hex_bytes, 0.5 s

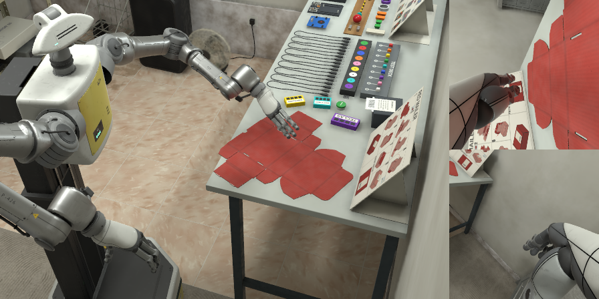R -286 1119 844, 0 100 0, 99 0 -13, 104, tips 9 -10 133, 25 112 135, 7 113 135, -11 113 131. L 178 1307 1606, 73 68 11, -17 3 98, 38, tips 30 -104 101, 29 -152 109, 5 -166 110, -19 -157 105. Base. Camera 2240, -3 67 74, 100 4 0

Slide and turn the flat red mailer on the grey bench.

800800800800800800000800800800800800800800800800800800800B1DB6381E6E7DCD545A14800800800800800800800800800800800800800800800
